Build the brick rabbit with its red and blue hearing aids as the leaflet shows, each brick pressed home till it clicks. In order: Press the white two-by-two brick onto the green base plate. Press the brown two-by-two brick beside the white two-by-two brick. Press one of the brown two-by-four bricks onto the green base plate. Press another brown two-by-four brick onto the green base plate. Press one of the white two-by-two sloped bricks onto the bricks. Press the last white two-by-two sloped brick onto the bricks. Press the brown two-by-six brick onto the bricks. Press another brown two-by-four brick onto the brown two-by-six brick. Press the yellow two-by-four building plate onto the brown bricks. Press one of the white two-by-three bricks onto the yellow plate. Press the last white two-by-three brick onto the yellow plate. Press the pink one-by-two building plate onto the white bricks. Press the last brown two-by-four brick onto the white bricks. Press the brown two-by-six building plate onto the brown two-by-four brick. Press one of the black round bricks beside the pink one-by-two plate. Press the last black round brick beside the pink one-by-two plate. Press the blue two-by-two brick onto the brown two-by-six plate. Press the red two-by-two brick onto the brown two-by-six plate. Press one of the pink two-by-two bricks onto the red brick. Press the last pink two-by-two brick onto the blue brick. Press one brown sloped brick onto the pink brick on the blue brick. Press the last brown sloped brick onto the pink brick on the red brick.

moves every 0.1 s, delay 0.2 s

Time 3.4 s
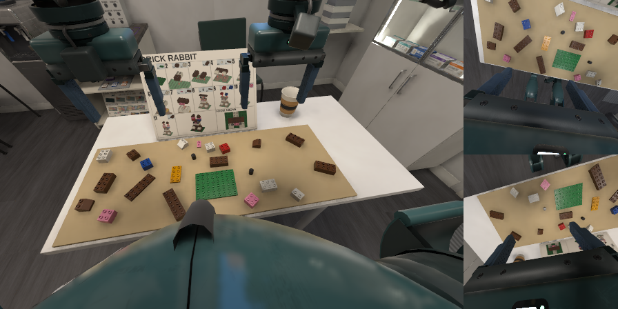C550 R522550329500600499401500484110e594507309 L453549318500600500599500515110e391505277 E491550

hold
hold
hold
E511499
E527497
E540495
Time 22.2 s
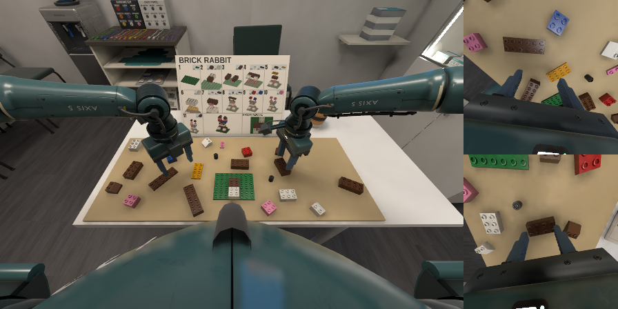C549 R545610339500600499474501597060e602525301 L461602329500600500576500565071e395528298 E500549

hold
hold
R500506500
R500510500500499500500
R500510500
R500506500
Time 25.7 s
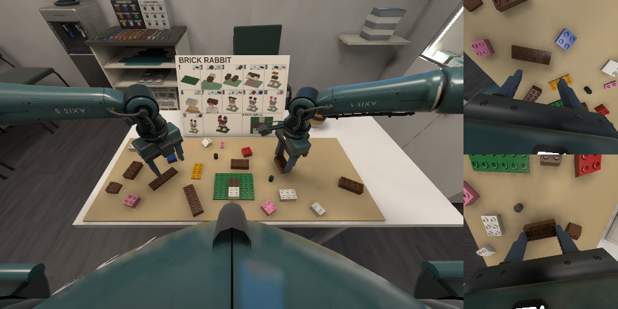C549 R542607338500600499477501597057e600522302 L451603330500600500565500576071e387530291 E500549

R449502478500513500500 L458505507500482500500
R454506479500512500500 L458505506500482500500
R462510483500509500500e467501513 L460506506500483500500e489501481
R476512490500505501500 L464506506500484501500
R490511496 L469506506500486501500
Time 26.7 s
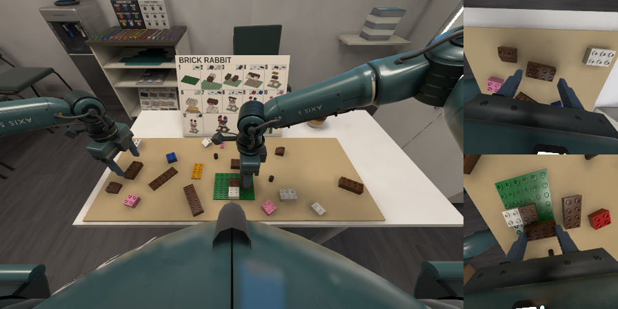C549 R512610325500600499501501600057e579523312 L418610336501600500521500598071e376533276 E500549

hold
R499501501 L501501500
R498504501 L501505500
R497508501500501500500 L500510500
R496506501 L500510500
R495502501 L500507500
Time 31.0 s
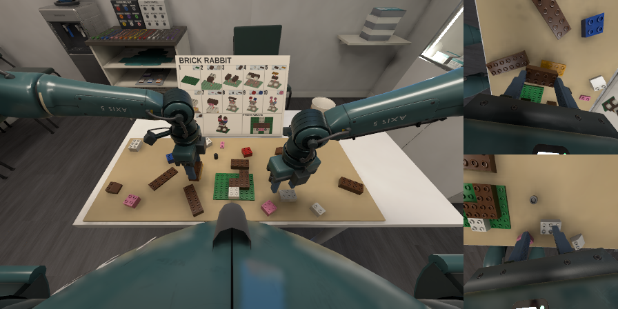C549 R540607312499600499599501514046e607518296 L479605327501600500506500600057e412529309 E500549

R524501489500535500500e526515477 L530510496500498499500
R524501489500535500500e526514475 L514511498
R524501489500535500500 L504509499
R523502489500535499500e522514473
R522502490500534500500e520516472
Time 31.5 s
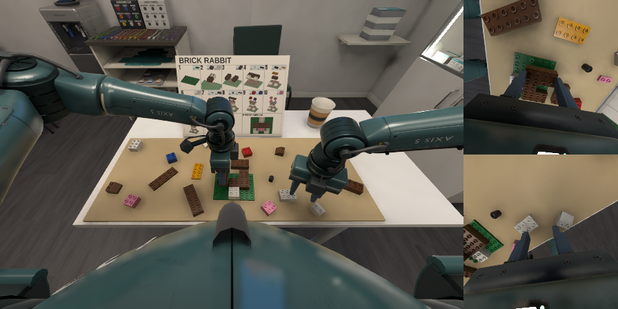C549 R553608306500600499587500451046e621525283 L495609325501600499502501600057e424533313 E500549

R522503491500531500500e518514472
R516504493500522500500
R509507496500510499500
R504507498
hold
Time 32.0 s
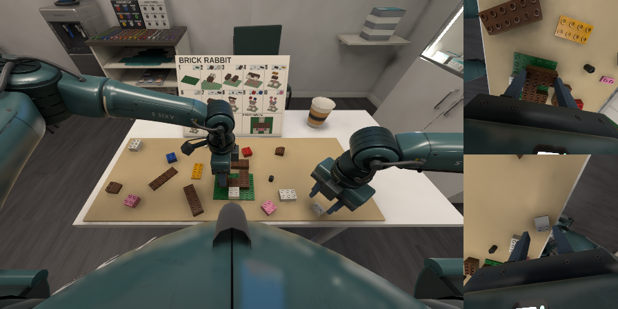C549 R563609301500600499551500414046e628531272 L495609325501600500503500600057e424532313 E500549

hold
hold
R499506500 L500505500
R498511500 L500509500
R498514500499499500500 L502508500
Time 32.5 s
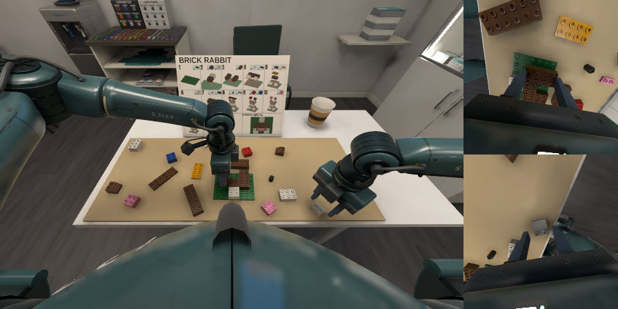C549 R564611301500600499551499414046e628531272 L495609325501600500503500600057e424533313 E500549

R499514500 L504503499
R500511501e501508501 L504502499
R501506501501500500460e501510498 L501501498
R501503500500500500460e502504498 L499501499
R500501500500500500460e500501500 L497502500
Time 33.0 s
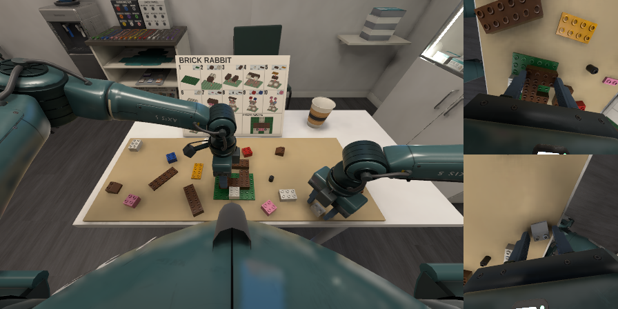C549 R563617301500600499552499415046e628534274 L496611325500600500503500600057e425534314 E500549

R499500500500500500464 L497506501
L498510501
L499514501
L499516501
L498514501
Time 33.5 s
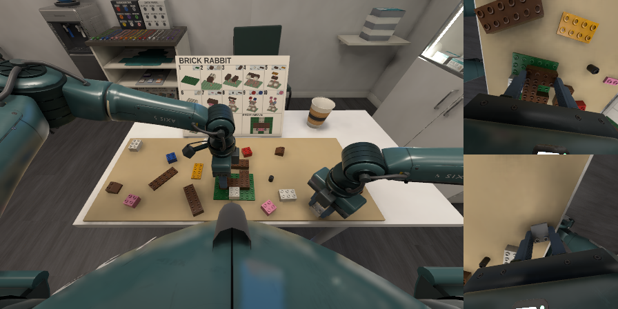C549 R563617301500600499552499415031e627535274 L496612325502600500503500600057e424535314 E500549

hold
L498509501
L498504501
L498503501
hold
hold
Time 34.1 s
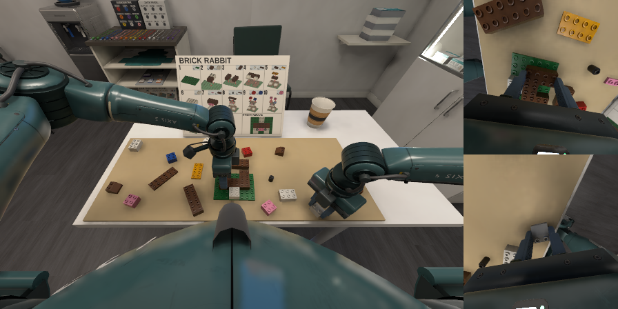C549 R563617301500600499552499415030e628535274 L496612325501600500503500600057e424534314 E500549

L499503501500500501510
L499503501500500501509
hold
hold
R500499500 L499502499
R500497500 L499500499
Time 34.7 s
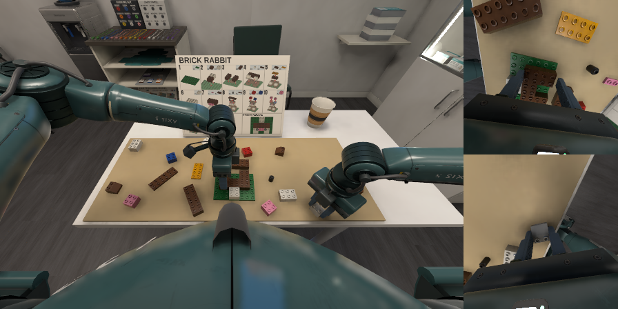C549 R563617301500600499552499415030e628535274 L496612325501600500502500600065e425534314 E500549

R498489501500499500500 L498494501
R494479503500497500500 L496484507501499500500
R486475507500492500500 L493480518501494500500
R477479512500486500500 L488487529500487500500
R470486516500482500500 L484495538500483500480
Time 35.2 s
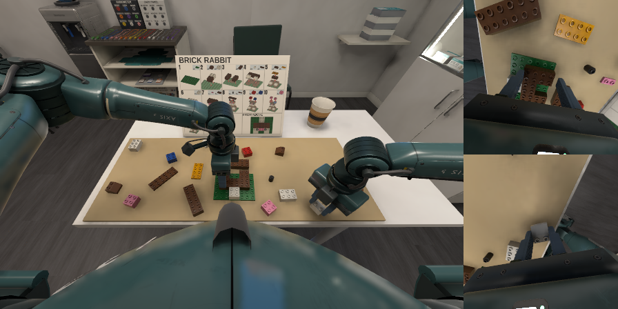C549 R561611302500600499555499416030e627532275 L495608327501600500501500600066e423532313 E500549

R466493518500481500500e471489538 L483500541500482500500
R465497518500481501500 L483502541500482500500
R465498519500481501500 L483502540500482500500
R465499518500480500500 L483502540500482500500
R464498518500480500500 L484502541500482500500e511501503
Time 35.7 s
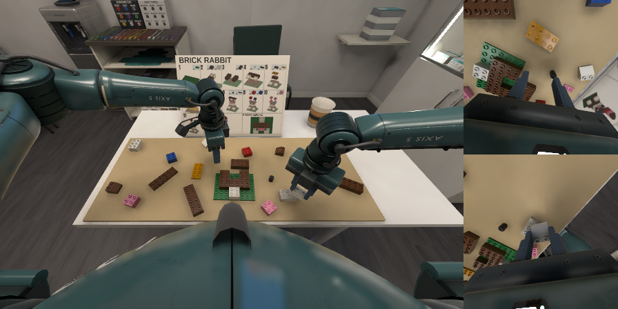C549 R545606311500600499579499439030e613528293 L487606347501600500471501596046e422533313 E500549

R465498518500481501500 L485502539501483500500e513503504
R465498519500481501500 L486502535501484500500
R465498519500481500500 L489505525501488500500
R465498519501481500500 L494507514
R467501517501482501500 L498507505
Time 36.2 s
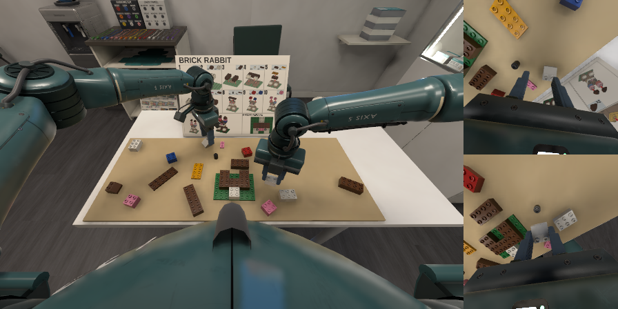C549 R526605320500600498596500470030e595528307 L479608367501600500443501582046e428536314 E500549

R470505515500483501500
R478508512500488500500
R489510506e486503505
R497508502 L500500500
R500504501
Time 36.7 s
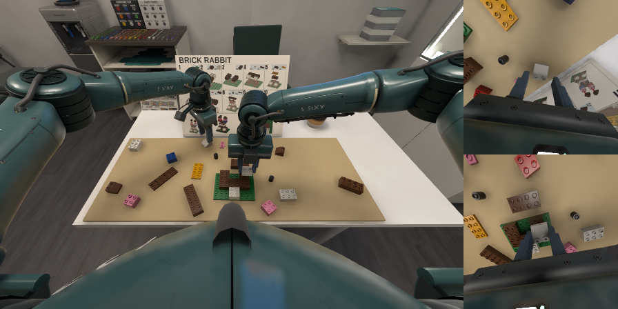C549 R511607328500600499600500498030e581530312 L478610369501600500441500581046e429537314 E500549

hold
hold
hold
R502504500 L500506500
R502508500500499500500 L501513499500499500500
R499507500 L501516499
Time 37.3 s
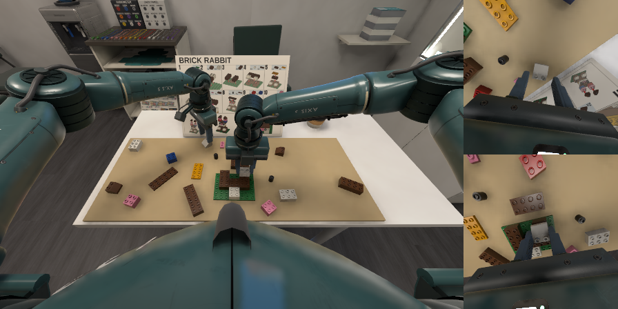C549 R511609328500600499600500498030e581531312 L478610369501600501441500581046e429538315 E500549

R496503500 L500514500
R497502499 L500511500
R499501498 L500508500500500500460
R501501498 L500503500500500500460
R503501499 L500500500500500500460
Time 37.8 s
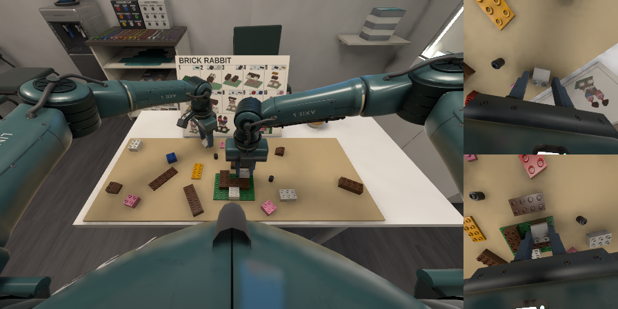C549 R511611328500600499600500498031e581532313 L478617369501600500440500580045e430541315 E500549

R503504500 L500500500500500500467
R501508501 L500500500
R500511501
R500511501
hold
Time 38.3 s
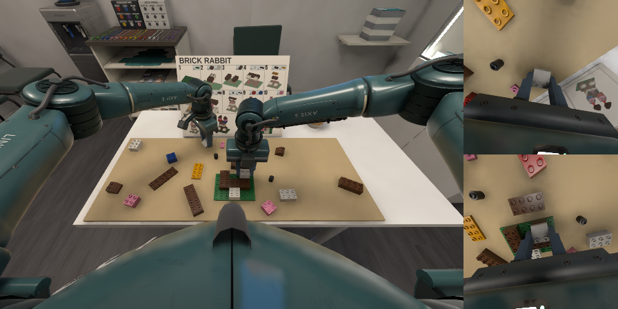C549 R511612328500600499600500499031e581532313 L478617369500600501440500580030e430541315 E500549

hold
R501507500
R501504500
R500503500
hold
hold
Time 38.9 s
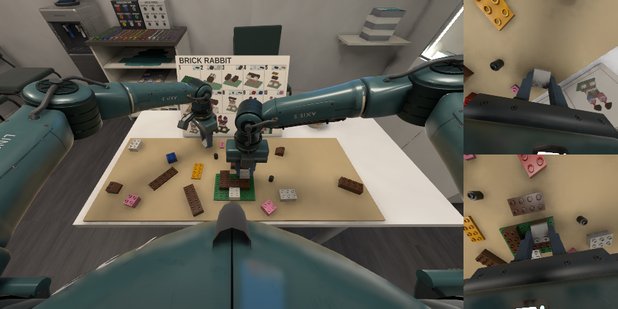C549 R511611328500600499600500499030e581532313 L478617369500600500440500580030e430541315 E500549

R500503501500500500510
R500503501500500500509
hold
hold
R500496500 L500499500
R500491500 L500497500
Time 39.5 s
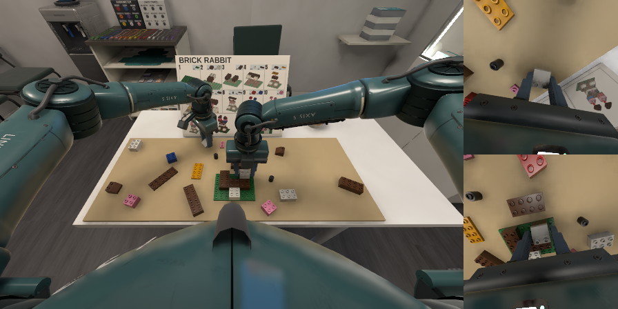C549 R511612328500600499600500498039e581533313 L478617369500600500440500580030e430541315 E500549

R501481500500503500500 L501491498500501500500
R502469500500507500500 L503483494500503500500
R508462500500511500506 L505481489500511500500
R517462500500515500500 L507484485499522500500
R529472501500518500500 L508490482499531500500
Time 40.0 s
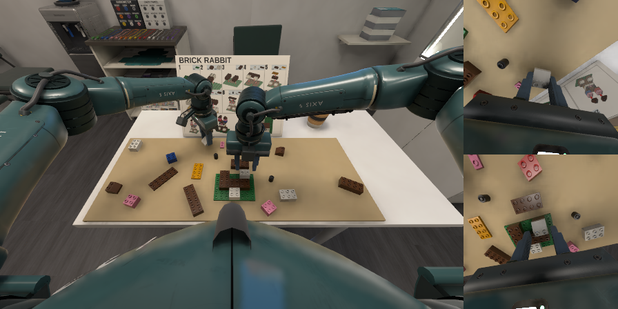C549 R513600328500600499599500490039e584526311 L479611367501600501446500584030e428538314 E500549

R538486502500519500500 L509494480500534500500
R543500503499518500500e535497481 L510496479500535500500
R545509503499518500500 L510497478499535500500
R544513503500518500500 L510497478499534500500
R543515503500518499500 L510497479500534500500
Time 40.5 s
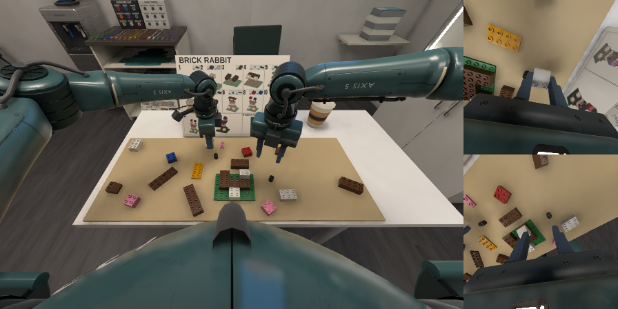C549 R532594330499600499591500457045e601523302 L484608356501600500504500600030e424535313 E500549

R541515503500518499500 L509497479500534500500
R538514503500516500500 L509497479500534500500e498493499
R530511501500513500500 L510497479499534500500
R520507501500509500500 L510497478499534500500
R510503501 L510497478500534500500
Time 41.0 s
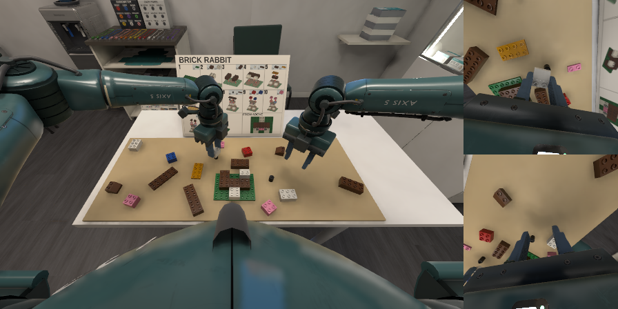C549 R553601331499600499574500432045e614527292 L489605345501600500562499579030e422532313 E500549

R504501501 L510497479500534500500
R501501500500500499500 L510497479500535500500
L510497479500535500500
R500500500 L509499480500532500500
L508504483499527500500
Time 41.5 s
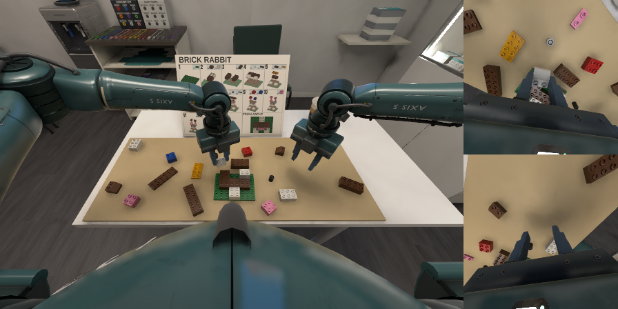C549 R555602331500600499571499430045e615528290 L494604333501600500596499527030e423532313 E500549

L505509488499518500500
L503510493500509500500
L501508497
hold
hold
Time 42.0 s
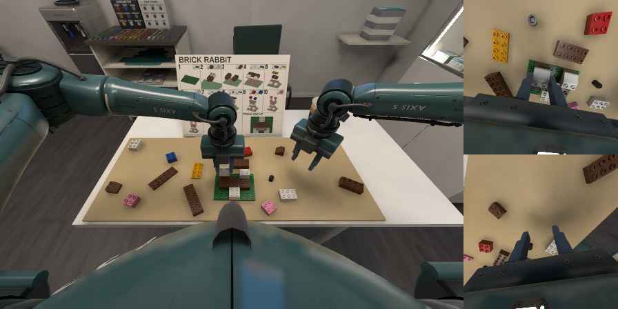C549 R555602331500600499571499430045e615528290 L496607328501600500600499498030e424534313 E500549

hold
L499503501
L498506502
L500505501
L503502501
L503502499
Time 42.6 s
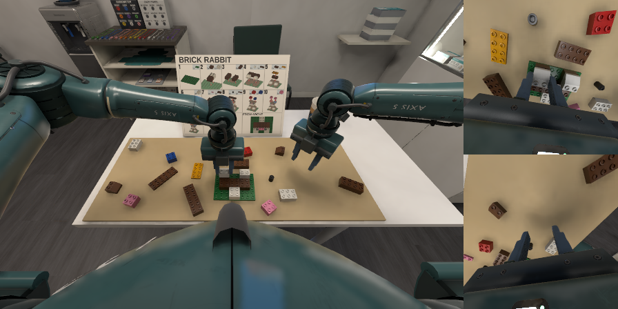C549 R555602331500600499571499430045e615528291 L496608328501600500600499498030e424534313 E500549

hold
L499501499
L497501500
L497505500
L499509500
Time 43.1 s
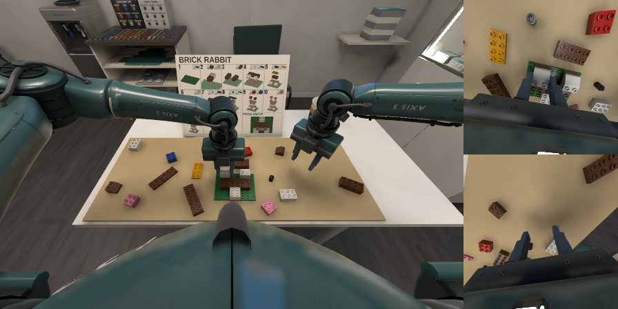C549 R555602331500600499571499430045e615528290 L496609328501600500600499498030e424535313 E500549

L499511500
L499511500
L499512500
L499511500
L499507500
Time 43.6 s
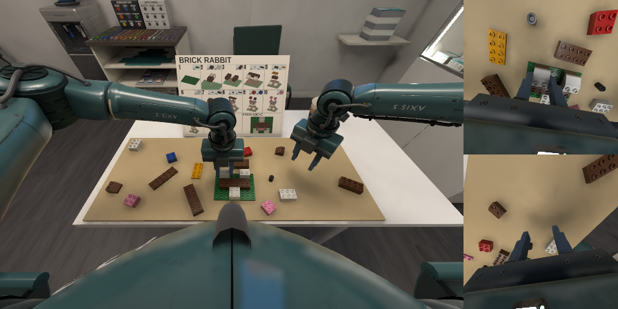C549 R555602331500600499571499430045e615528291 L496610328501600500600499498030e424535314 E500549

L499504500
L499503500
hold
hold
L500503500499500500510
L500503500499500500509
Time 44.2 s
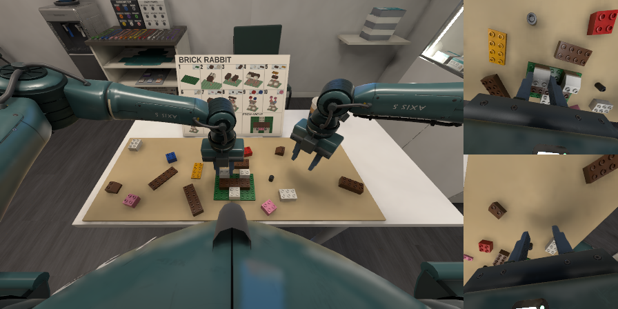C549 R555602331500600499571499430045e615528291 L496610328501600500600499498030e424535314 E500549

L500501500500500500500
hold
hold
L500494501
L499486500500499500500e498488499
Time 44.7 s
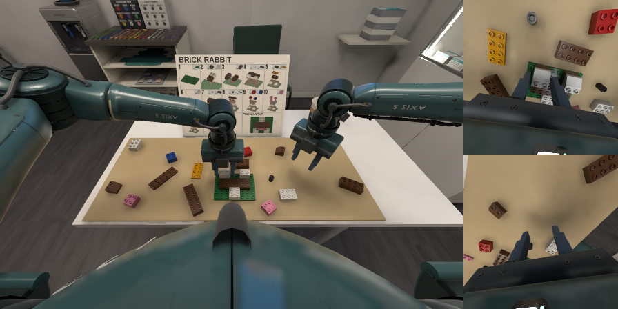C549 R555602331500600499571499430045e615528290 L496610328501600500600499498039e424536313 E500549

L496473496500495500500
L490466491500490500500
L479476483500486500500
L470493475500483500500
L465509471499481500500
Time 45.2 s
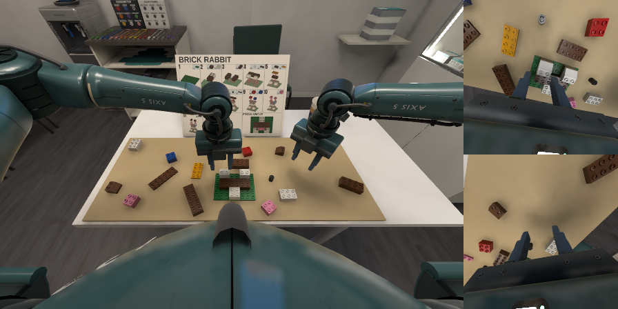C549 R555602331500600499571499430045e615528290 L492598324501600500599499511039e418528311 E500549

L466517471499481500500
L469521473499482501500
L474520478500484501500
L483517486500491500500
L493513494500497500500
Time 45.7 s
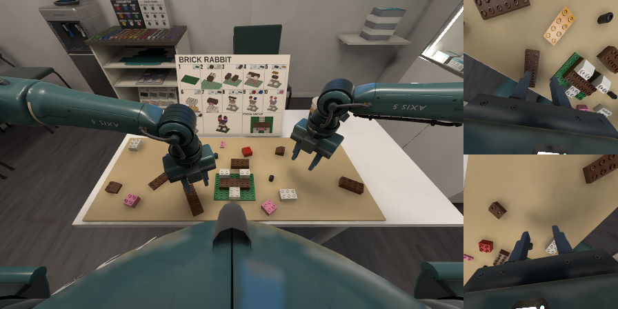C549 R555602331500600499571499430045e615528290 L475606310501600500590499543039e402531304 E500549

L499507499
L500502500
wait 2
L499506500
L499511499
L499511499
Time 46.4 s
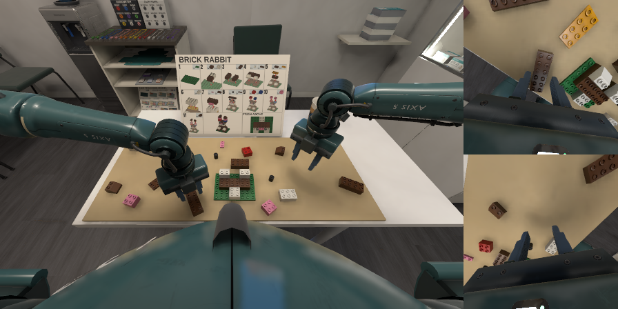C549 R555602331500600499571499430045e615528290 L473609309501600500589499545039e400533303 E500549

L500507500
L500504500
hold
hold
L500500500500500500460
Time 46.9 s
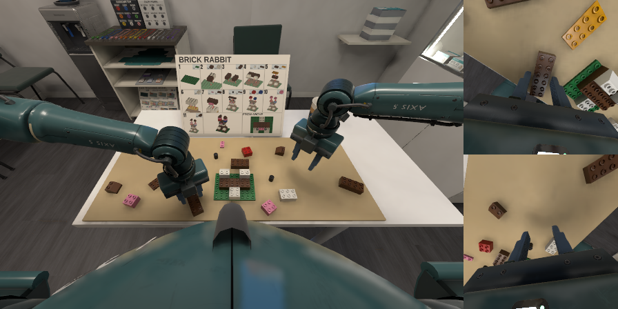C549 R555602331500600499571499430045e615528290 L473613308501600500589499545039e401535303 E500549

hold
hold
hold
hold
hold
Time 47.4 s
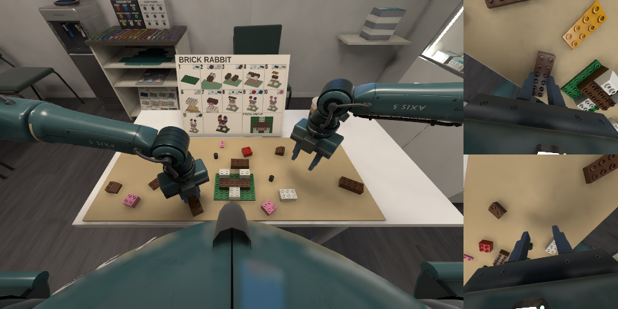C549 R555602331500600499571499430045e615528290 L473613308501600500589499545025e401535303 E500549

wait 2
L500499501
L501496501
L504487501500499500500
L508479502500496500500e505486503
L516478506500486500500e514486508
L524482509500475500500
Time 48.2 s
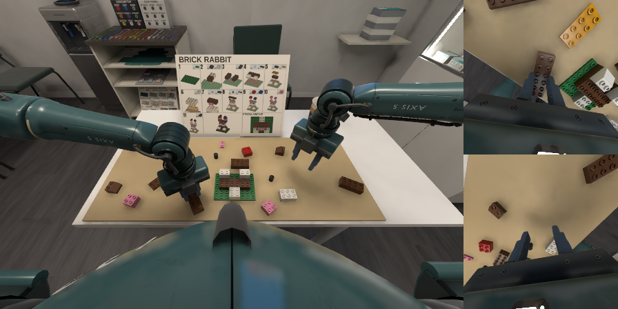C549 R555602331500600499571499430045e615528290 L474609309501600500588499547025e402533303 E500549

L530486510500470500500
L531489511500469500500
L532490511500468499500
L532491511500468499500
L532492512500468500500e532495510
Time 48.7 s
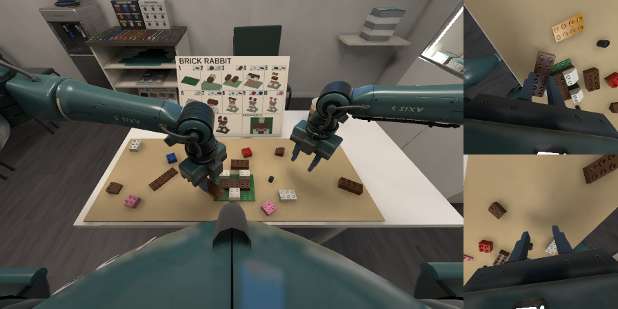C549 R555603331500600499571499430045e615528291 L489602314501600500553500585025e415531310 E500549

L532495511500469500500e530494508
Re500498499 L526503509500473500500e526500507
L518512506501479499500
L509514503501488499500
L503511501
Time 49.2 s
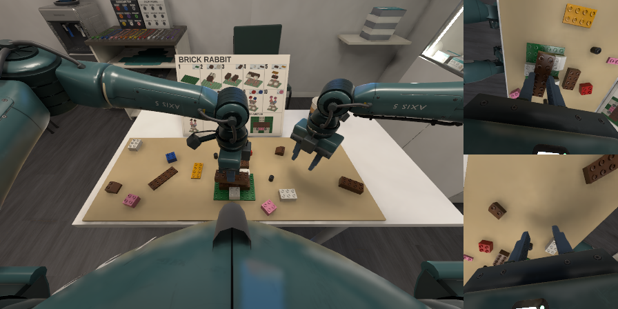C549 R555602331500600499571499430045e615527290 L503601319501600500505500600025e430530314 E500549

L501506501500499500500
hold
hold
hold
L498504501500501500500
L497508502
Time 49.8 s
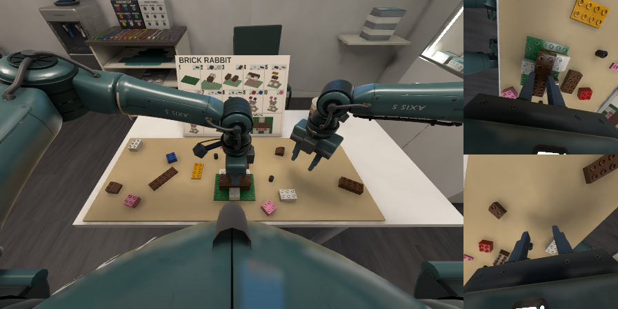C549 R555602331500600499571499430045e615527291 L504605320501600500501500600025e431532315 E500549

L499507501
L503502500
L503501501
L501501502
L498501501
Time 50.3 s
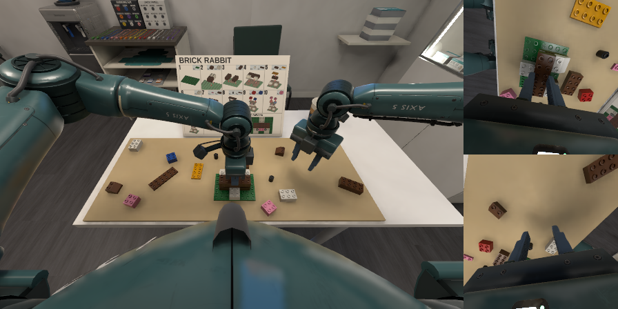C549 R555602331500600499571499430045e615527291 L505606320501600500501500600025e431533315 E500549

L496502500
L497506499
L499511499
L499516499
L499519499
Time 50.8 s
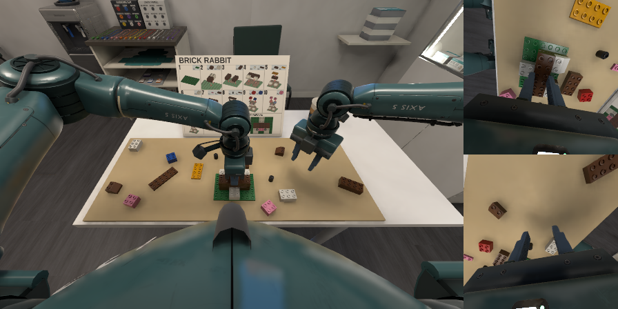C549 R555602331500600499571499430045e615527291 L504607321502600500501500600025e430533315 E500549

L499518499
L499516499
L499509499
L499503499
L499502499
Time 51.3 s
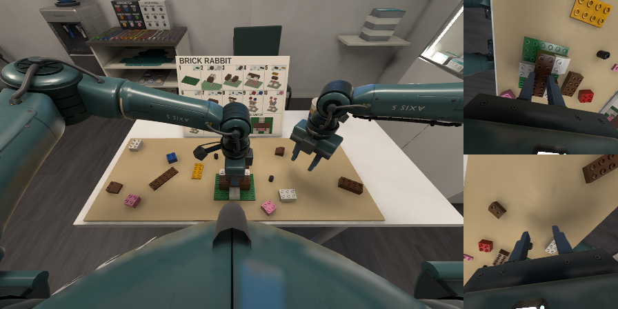C549 R555602331500600499571499430045e615527291 L504608321501600500501500600025e431534315 E500549

hold
hold
hold
L500502499499500500510
L500502499499500500509
hold
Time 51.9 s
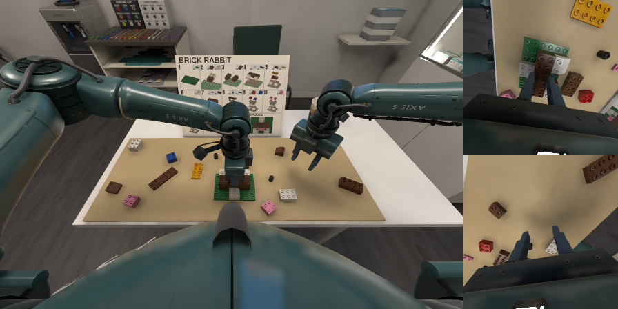C549 R555602331500600499571499430045e615527291 L504608320501600500501500600025e430533315 E500549

hold
L500499500
L500498500
L500495501
L501488503
